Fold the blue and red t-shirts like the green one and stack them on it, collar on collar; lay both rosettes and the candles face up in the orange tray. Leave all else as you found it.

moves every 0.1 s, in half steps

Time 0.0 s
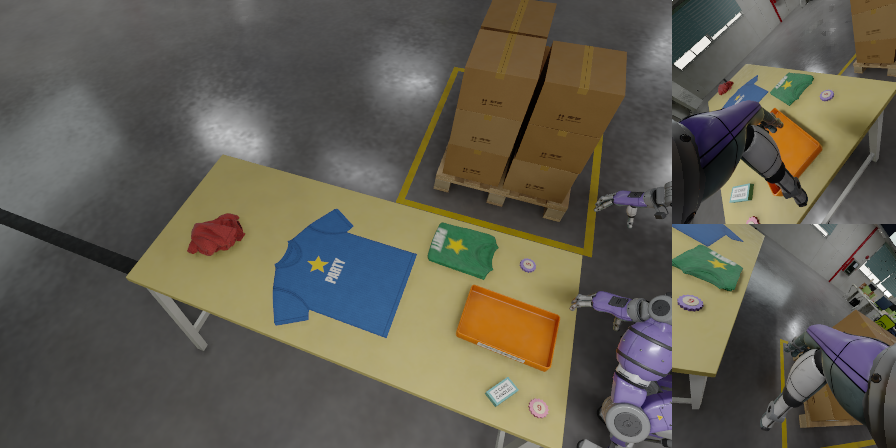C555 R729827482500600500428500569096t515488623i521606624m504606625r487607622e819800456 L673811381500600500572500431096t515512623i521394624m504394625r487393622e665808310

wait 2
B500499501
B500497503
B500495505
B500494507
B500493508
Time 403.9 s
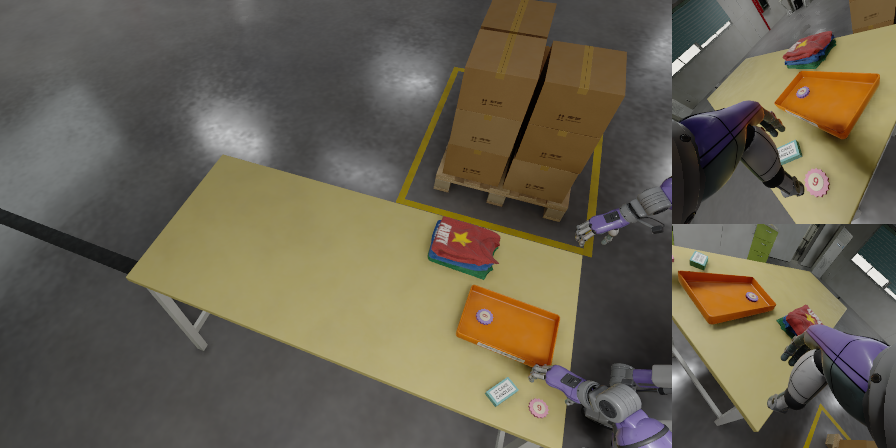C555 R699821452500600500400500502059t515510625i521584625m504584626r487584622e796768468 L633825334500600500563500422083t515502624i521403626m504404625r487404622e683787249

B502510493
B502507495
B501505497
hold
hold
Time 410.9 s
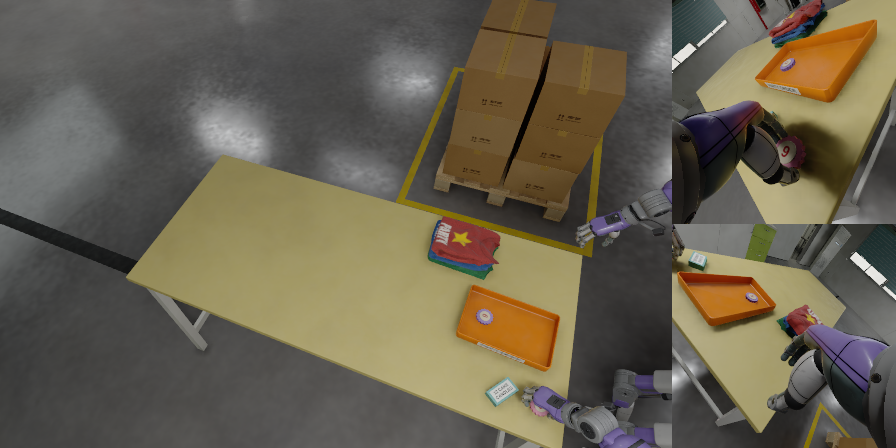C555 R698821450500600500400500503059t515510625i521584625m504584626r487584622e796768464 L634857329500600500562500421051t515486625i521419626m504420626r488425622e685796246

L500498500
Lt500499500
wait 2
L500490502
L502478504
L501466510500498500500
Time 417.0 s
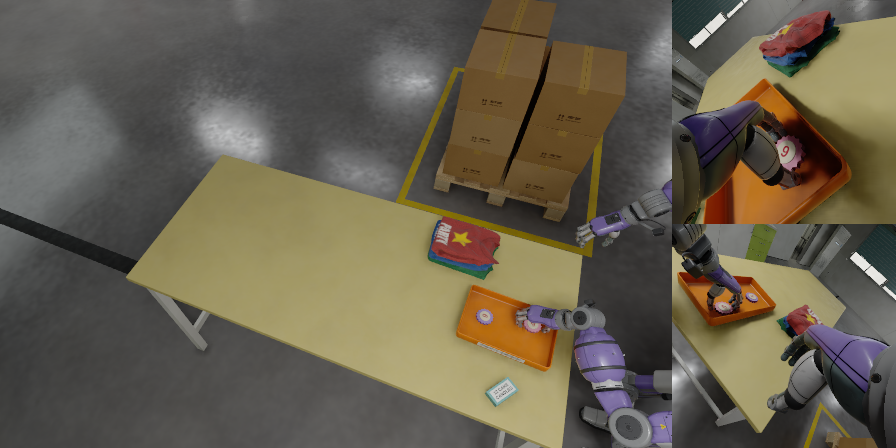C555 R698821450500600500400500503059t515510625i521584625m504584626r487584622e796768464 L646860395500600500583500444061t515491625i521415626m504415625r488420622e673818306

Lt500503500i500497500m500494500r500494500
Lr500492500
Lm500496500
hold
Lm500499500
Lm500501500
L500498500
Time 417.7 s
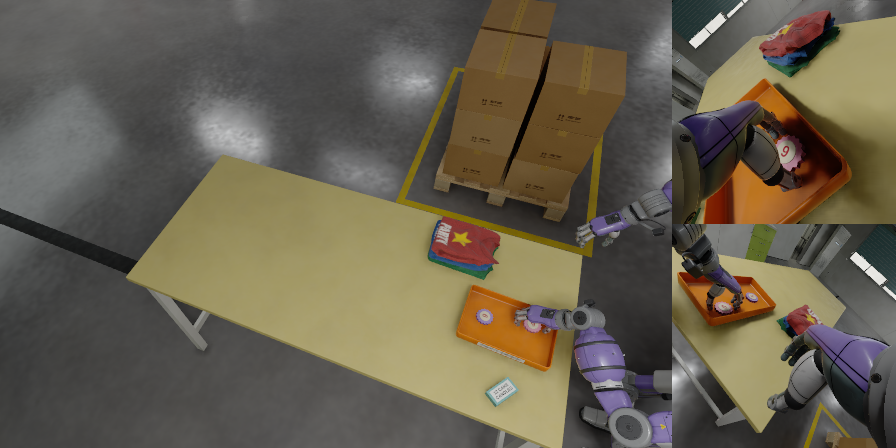C555 R698821450500600500400500503059t515510625i521584625m504584626r487584622e796768464 L646860395500600500583500444068t515494625i521412626m504409625r487412622e673818306

L500496500m499500500r500499500
L500486500t501497500i500502500m500501500
L500470500
L496452496t500498500i500501500
L493440490t500502500i500498500e478472493
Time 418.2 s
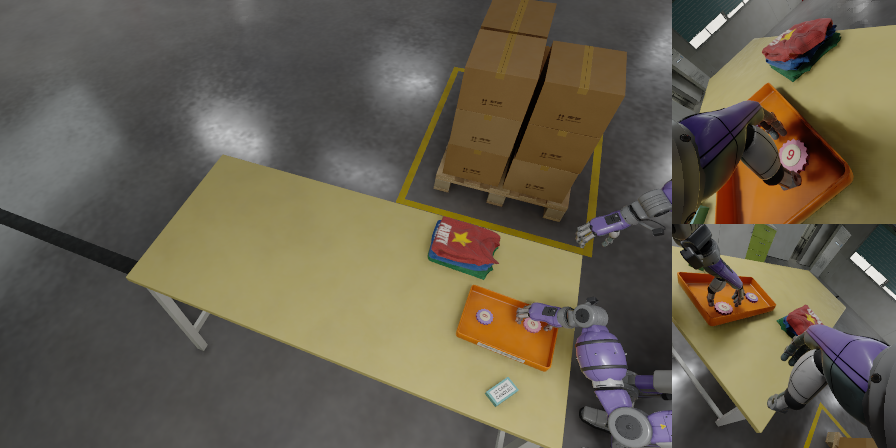C555 R698821450500600500400500503059t515510625i521584625m504584626r487584622e796768464 L646854395500600500583500444065t515492625i521414626m504411625r487411622e672817306

L483442477500504500500t500504500r500499500
L476452467500506500500i500498500
L481474475
L493490490500502500500
L500500500
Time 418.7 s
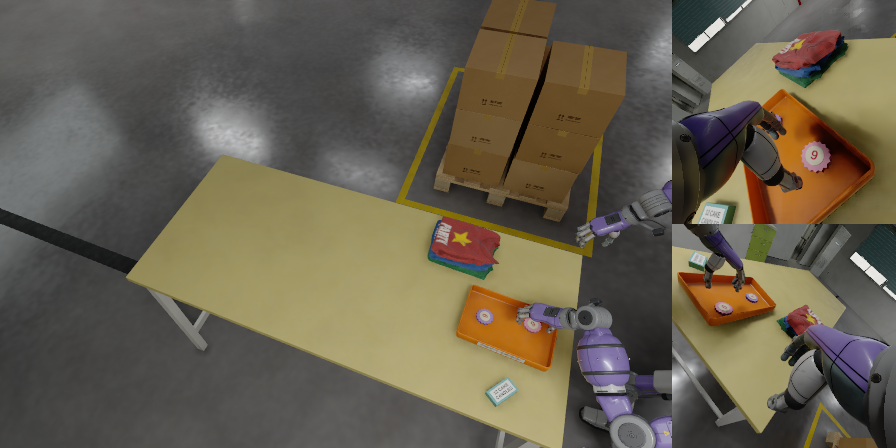C555 R698821450500600500400500503059t515510625i521584625m504584626r487584622e796768464 L642844390500600500581500442069t515495625i521411626m504411625r487410622e668812301

hold
L498500496
L485494477500506500500
L470486456500510500500
L461484444500512498500
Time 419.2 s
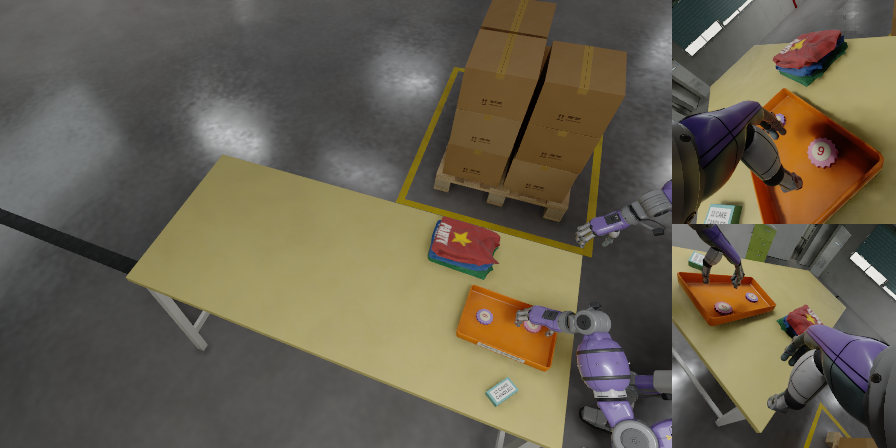C555 R698821450500600500400500503059t515510625i521584625m504584626r487584622e796768464 L639843385499600500579500439069t515495625i521411626m504411625r487410622e668810296

L461488442500512498500
L459492440500514500500
L461496440500514500500
L461498442500514500500
L461502444500514500500e503478450
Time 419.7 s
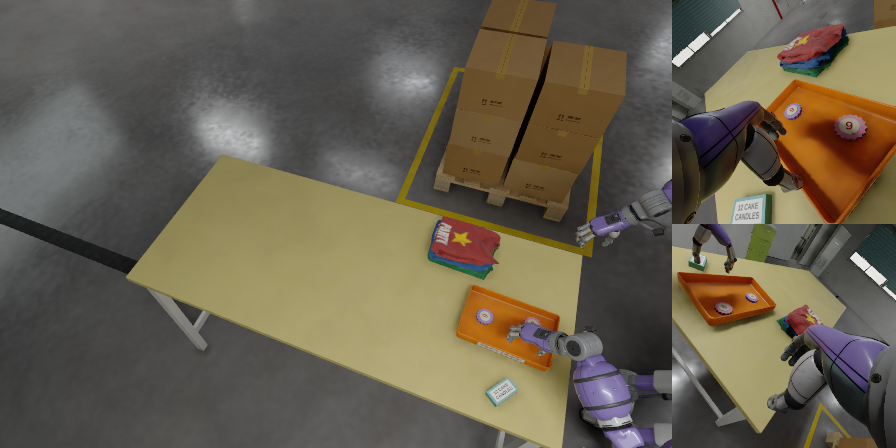C555 R698821450500600500400500503059t515510625i521584625m504584626r487584622e796768464 L629841370500600500571500429069t515495625i521411626m504411625r487410622e668806282

L459502444500514500500
L457504443500514500500
L459506444500514500500
L459508442500514500500
L459510442500514500500
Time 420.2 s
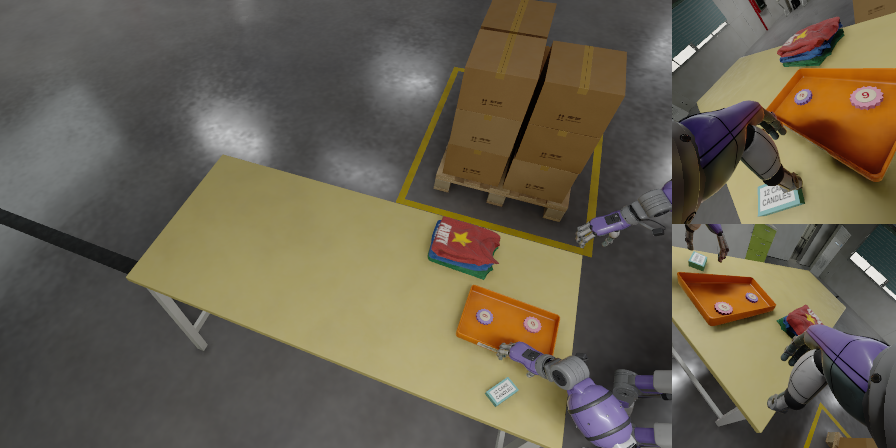C555 R698821450500600500400500503059t515510625i521584625m504584626r487584622e796768464 L618842355500600500561500421069t515495625i521411626m504411625r487410622e669801271

L461512444500512500500
L465524448500512500500
L469536452500510500500
L478536465500508500500
L485530477
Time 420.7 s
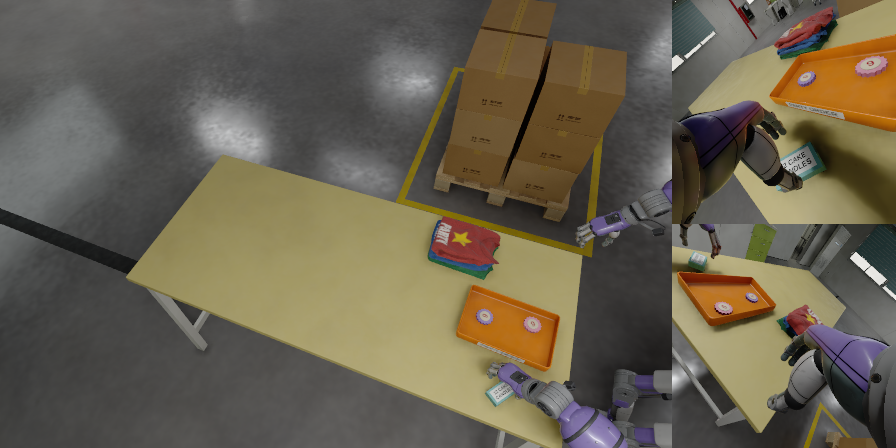C555 R698821450500600500400500503059t515510625i521584625m504584626r487584622e796768464 L610849342500600500552500415069t515495625i521411626m504411625r487410622e671801267

L493516490
L496506496
hold
hold
L500504500
L500510500t500497500i500501500m500501500r500502500
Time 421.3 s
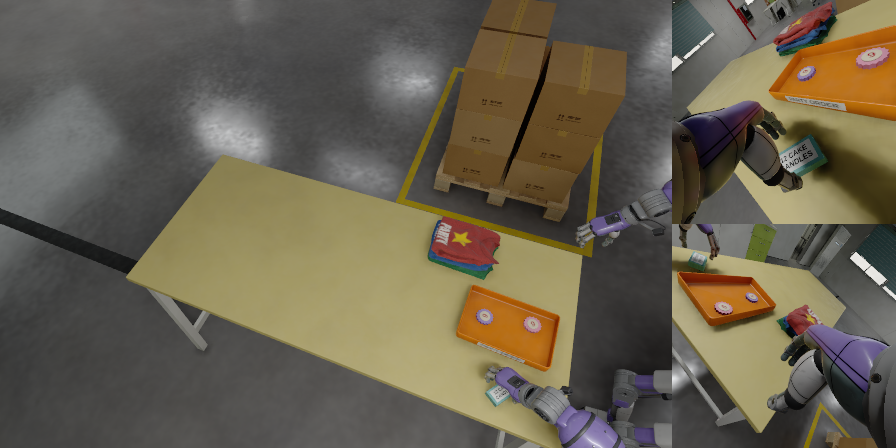C555 R698821450500600500400500503059t515510625i521584625m504584626r487584622e796768464 L609851341500600500552500415069t515495625i521411626m504411625r487410622e672801267

L502516500t500500499
L502520500t500499500r500502500
L500522500t500494500i500504500m500503500
L500524502t500499500i500499500m499500500r500502500
L500522502t500496500i500501500m500501500
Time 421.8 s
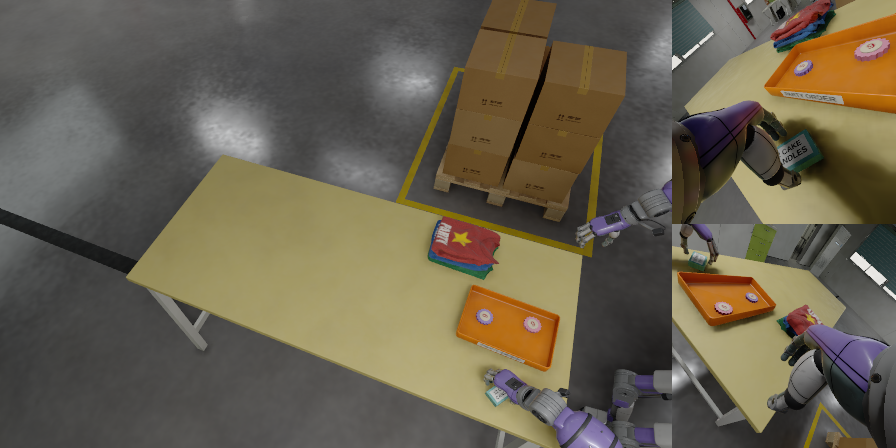C555 R698821450500600500400500503059t515510625i521584625m504584626r487584622e796768464 L609857341500600500552500415064t515491625i521413626m504413625r487413622e672804268

L500522500t499500500i500501500m500502500
L500518498t500497500m500501500r500501500
L500514500t500493500i500504500m500502500
Lt500501500i500501500
hold
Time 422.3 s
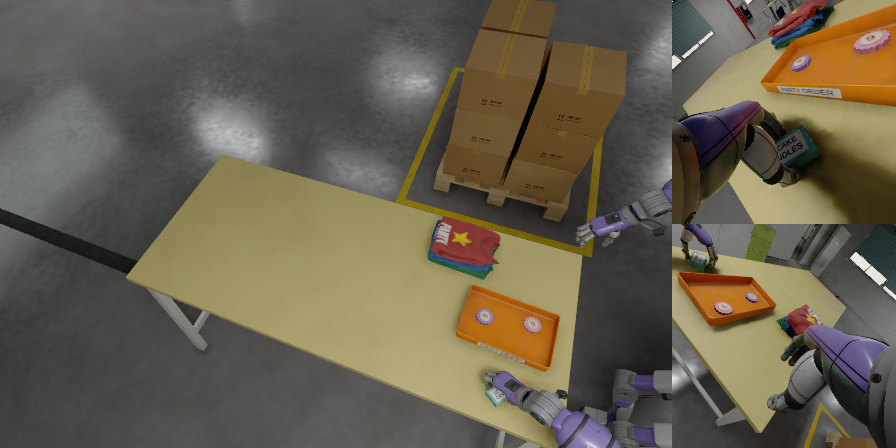C555 R698821450500600500400500503059t515510625i521584625m504584626r487584622e796768464 L609860341500600500552500415058t515488625i521416626m504415625r488414622e673805268

hold
Lt500499500r500503500
Lt500494500i500503500m500502500
Lt500499500i500501500r500502500
Lt500498500i500501500
Lt500494500i500504500m500503500r500503500
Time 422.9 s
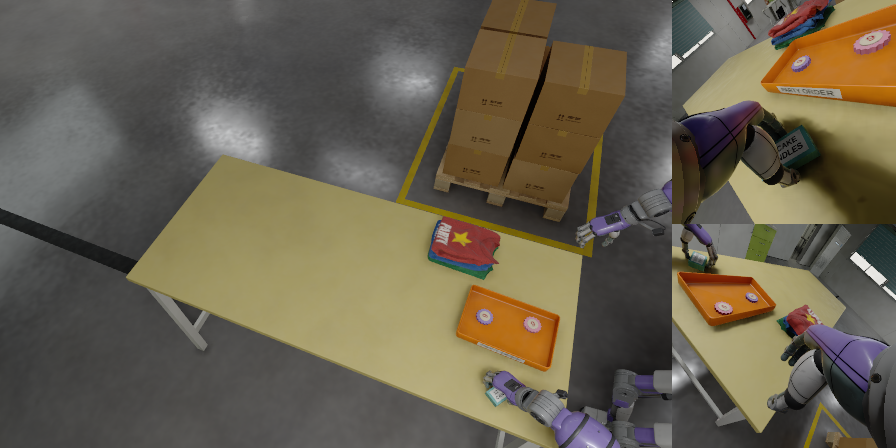C555 R698821450500600500400500503059t515510625i521584625m504584626r487584622e796768464 L609860341500600500552500415055t515487625i521417626m504417625r488417622e673805268

Lt500501500i500500499m500501500
Lt500497500i500503500m500502500
Lt500502500i500501500m500502500
Lt500500499i500501500m500501500r500502500
Lt500495500i500503500m500502500
Lt500499500i500502500m500502500
Lt500497500i500502500
Lt500494499i500504499m500502499r500505500
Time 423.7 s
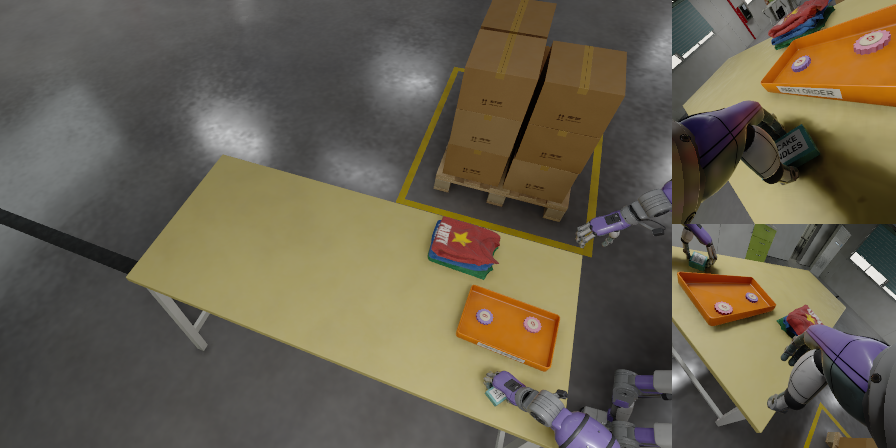C555 R698821450500600500400500503059t515510625i521584625m504584626r487584622e796768464 L609860341500600500552500415047t515484624i521422625m504421625r488421622e673805268

hold
Lt500493499i500504500m500503500r500503500
hold
Li500504500
Lm500501500
hold
L500498500t500495500i500503500
L500496500
